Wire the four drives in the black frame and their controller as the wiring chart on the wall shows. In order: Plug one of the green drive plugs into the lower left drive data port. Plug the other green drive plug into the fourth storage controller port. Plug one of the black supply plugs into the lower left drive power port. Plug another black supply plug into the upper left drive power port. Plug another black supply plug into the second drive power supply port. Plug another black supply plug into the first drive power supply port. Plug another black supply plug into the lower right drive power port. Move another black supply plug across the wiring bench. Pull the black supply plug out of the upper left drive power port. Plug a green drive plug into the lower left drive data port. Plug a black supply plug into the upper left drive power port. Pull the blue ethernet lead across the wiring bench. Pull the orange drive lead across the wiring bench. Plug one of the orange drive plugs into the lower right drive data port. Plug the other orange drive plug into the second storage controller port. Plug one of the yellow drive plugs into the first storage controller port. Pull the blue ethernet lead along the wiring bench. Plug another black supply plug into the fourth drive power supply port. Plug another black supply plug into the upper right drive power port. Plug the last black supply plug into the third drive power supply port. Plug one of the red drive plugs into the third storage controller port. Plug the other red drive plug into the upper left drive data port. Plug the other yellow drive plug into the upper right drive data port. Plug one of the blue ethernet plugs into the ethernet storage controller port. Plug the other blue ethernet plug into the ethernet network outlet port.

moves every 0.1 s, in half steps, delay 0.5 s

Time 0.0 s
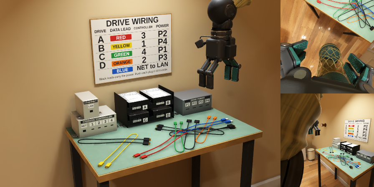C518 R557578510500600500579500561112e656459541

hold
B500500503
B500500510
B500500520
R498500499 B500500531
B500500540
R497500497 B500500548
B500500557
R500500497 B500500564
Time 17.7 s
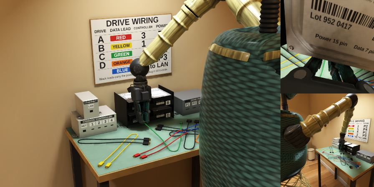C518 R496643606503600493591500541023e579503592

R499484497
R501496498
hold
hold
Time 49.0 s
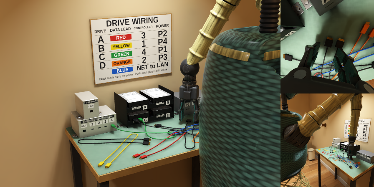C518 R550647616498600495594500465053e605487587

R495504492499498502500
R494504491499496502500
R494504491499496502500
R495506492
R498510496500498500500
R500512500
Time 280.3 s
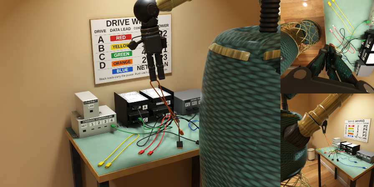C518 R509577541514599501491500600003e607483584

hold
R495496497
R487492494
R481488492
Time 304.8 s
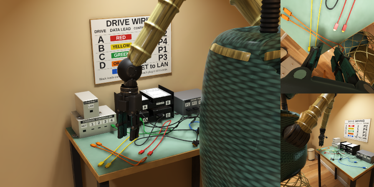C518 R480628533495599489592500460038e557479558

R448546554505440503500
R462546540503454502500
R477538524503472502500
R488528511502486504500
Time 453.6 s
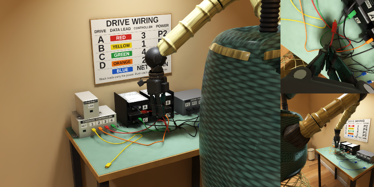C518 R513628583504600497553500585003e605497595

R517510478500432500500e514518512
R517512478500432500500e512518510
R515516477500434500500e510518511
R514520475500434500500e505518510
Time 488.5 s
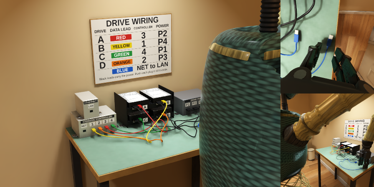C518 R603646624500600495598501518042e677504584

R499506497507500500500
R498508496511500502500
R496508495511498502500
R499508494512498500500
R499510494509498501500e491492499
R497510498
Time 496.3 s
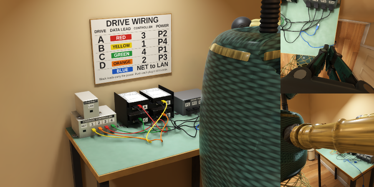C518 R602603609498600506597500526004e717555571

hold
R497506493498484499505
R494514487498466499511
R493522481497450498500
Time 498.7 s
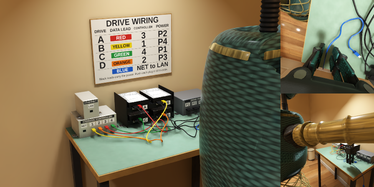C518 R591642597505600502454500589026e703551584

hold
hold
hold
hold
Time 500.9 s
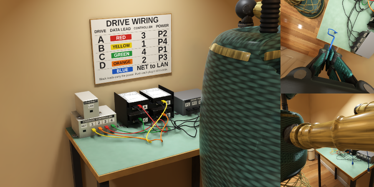C518 R606580602504600503447500585003e716549571

R385478446499464502500e405418529
R385484446499464502500e400426528
R383490445498464503500e394432527
R382494447498462503500e391440524
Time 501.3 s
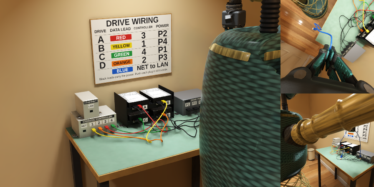C518 R589562594504600504432500573003e703527576

R382496447499462502500e385448523
R382498447499462502500e381456521
R384500448499462502500e381462518
R384502448499462502500e379470514
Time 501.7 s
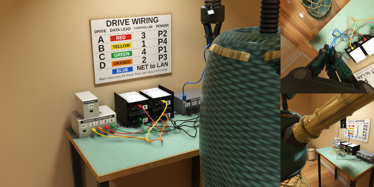C518 R564557582504600505415501553003e682508583

R382502447499464502500e376474510
R382506447498466503500e376484507
R382506447499464504500e375488505
R382508447501464503500e375496502
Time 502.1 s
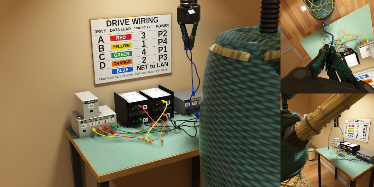C518 R539556571503600505404501527003e656496587

R386510447499468502500e376500496
R394512450499470502500e387504491
R403512455499474502500e397508490
R418512461501478503500e412510488
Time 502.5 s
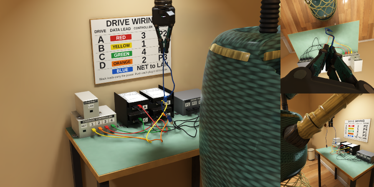C518 R514556560501600505400501500003e629489589

R426512466501480503500e424510489
R439508472499484502500e440508489
R450506477499488502500e451508492
R465506484499492502500e466508494
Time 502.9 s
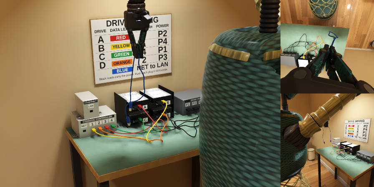C518 R490558549500600505403501476003e602489588

R478506490499494502500e476506496
R489502495e489504498
Re496502499
hold
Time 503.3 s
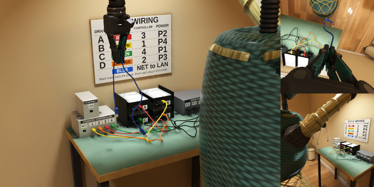C518 R474560541499600505408501462003e585490585

hold
hold
hold
hold
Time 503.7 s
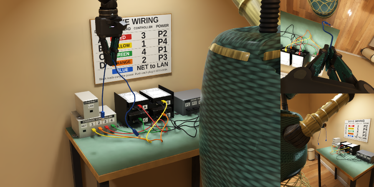C518 R469561539498600504409500458003e579491584

hold
hold
hold
hold
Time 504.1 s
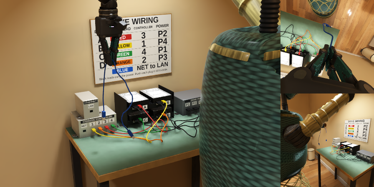C518 R468561539498600504409500458003e579492584

hold
hold
hold
hold
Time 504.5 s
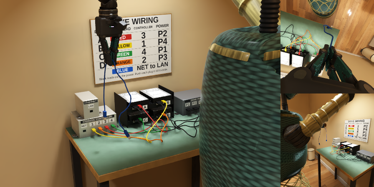C518 R469561539498600504409500458003e579492584

hold
hold
hold
hold
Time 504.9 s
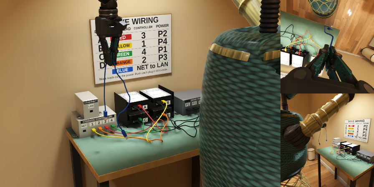C518 R469561539498600504409500458003e579492584

hold
hold
hold
hold
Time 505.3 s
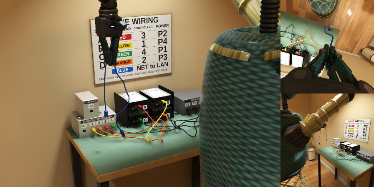C518 R469561539498600504409500458003e579492584

hold
hold
hold
hold
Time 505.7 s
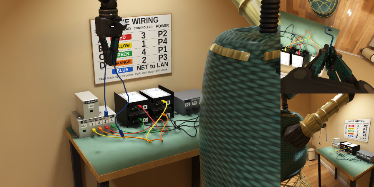C518 R469561539498600504409500458003e579492584

hold
hold
R494512498500504500500
R489526498500508500500
R485542497502512501500
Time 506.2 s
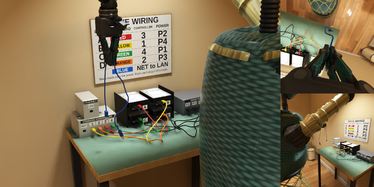C518 R469561539498600504409500458003e579492584

R484550499502514501500e475512498
R484552499500516500500e473516501
R483554501500516500500e474514500
R484554499500516500500e475512498
R488556500500516500500e477514499
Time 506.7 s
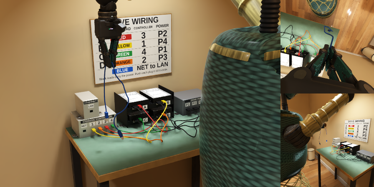C518 R467564539498600504408500460003e578492584

R496554502500514500500e485514505
R502556508500510500500e490516508
R507552514501506503500e500518512
R514548519e508520517
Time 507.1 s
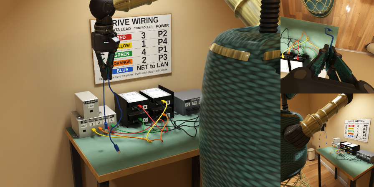C518 R464575539499600505404500471003e572495584

R521544523500498500500
R524544525500496500500
R527544525500494500500
R526542522500492500500
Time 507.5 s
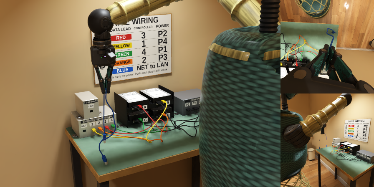C518 R462587539500600505402500481003e568498584

R524536518500492500500e517522521
R519528515500494500500
R514520512500496500500
R510512507
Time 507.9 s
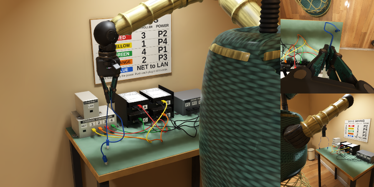C518 R466598544499600505402500481003e571502588

R505506503501498498500
hold
hold
hold
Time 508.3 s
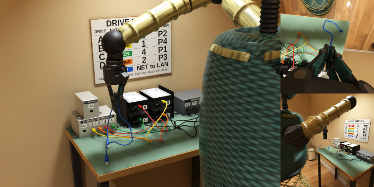C518 R472606549498600505403500475003e575506593

hold
hold
hold
hold
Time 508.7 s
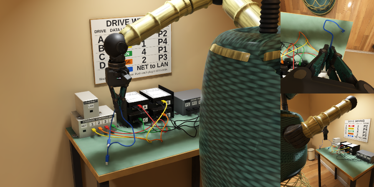C518 R473608550499600505403500474003e575507593

R509512504
R520526506500498500500
R528540509499494502500e518520519
R535548509499494502500e521526523
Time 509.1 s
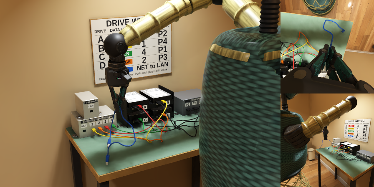C518 R473608550499600505403500474003e575507593

R537552510500494500500e517524521
R537554510500492500500e517522518
R535556509500490500500e515524517
R535554509500490500500e513526516
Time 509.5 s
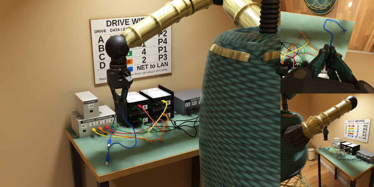C518 R475610550499600505404500473003e576507594

R529546507500492500500e512522515
R524538504500494500500e510516511
R516526501500496500500e505514508
R512518500501496498500
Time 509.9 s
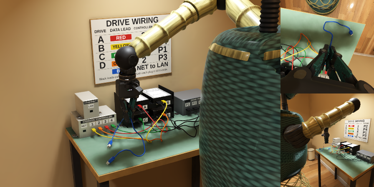C518 R483622553498600505405500468003e581513599

R506508502
hold
hold
R500500500
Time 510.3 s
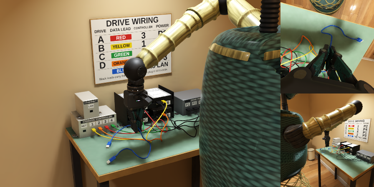C518 R489632554498600505407499462003e583517602

hold
hold
hold
hold
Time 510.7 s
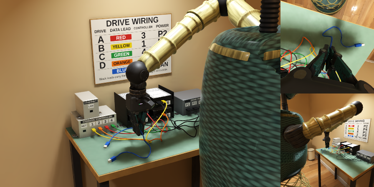C518 R491635554498600505408500461003e583519602

hold
hold
hold
R501512498
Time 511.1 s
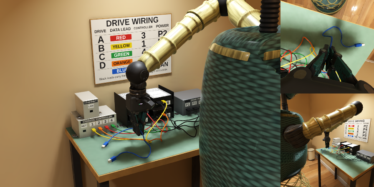C518 R491635554498600505408500461003e583519602

R501528498
R504544498e488526507
R504552498e486534510
R504550498e486528507
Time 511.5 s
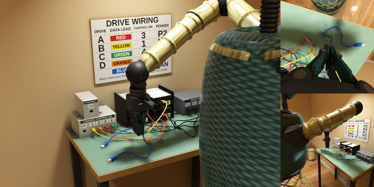C518 R491635554498600505408500461003e583519602

R502540497
R502528497
R501518498499500502510
R500510500499500502509
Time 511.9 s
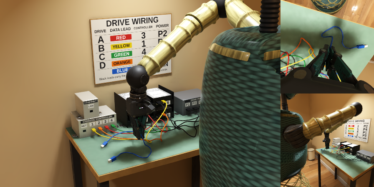C518 R491640554498600505408500461003e582521603

hold
hold
R500498500500500500510
hold
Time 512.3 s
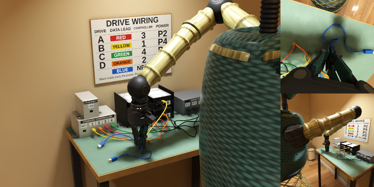C518 R492649554498600505408500461003e578526604

hold
hold
R498498499
R500482500
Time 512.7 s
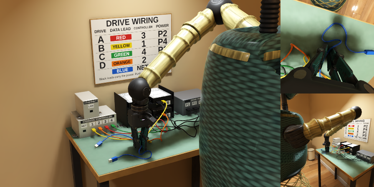C518 R492650554498600504408500461012e578527604

R499462502500502500503e512480496
R495442504500506500500e519474496
R492430509498510499504e523468494
R488424514497516498500e526466493
